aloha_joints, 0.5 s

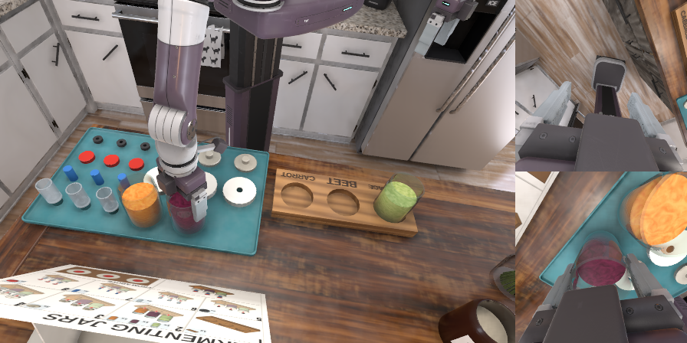R joints 57 59 21 73 -1 26 26, 307 -572 91, 0 -1 -100, -99 -13 0, 82. L joints -6 13 20 115 0 32 6, 385 151 300, 0 0 -100, 0 -100 0, 94. Torso joints 974. Base. Camera 664 -715 641, -46 45 -76, 63 77 8
[-0.110, 0.230, 0.354, 1.999, -0.001, 0.559, 0.111, 1.00, 0.996, 1.030, 0.368, 1.279, -0.017, 0.452, 0.457, 0.87, 0.974, 0.000, 0.000, 0.000]

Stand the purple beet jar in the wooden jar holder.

[-0.106, 0.229, 0.355, 2.001, 0.001, 0.556, 0.106, 1.00, 0.983, 0.963, 0.376, 1.331, -0.019, 0.459, 0.446, 0.77, 0.974, 0.000, 0.000, 0.000]
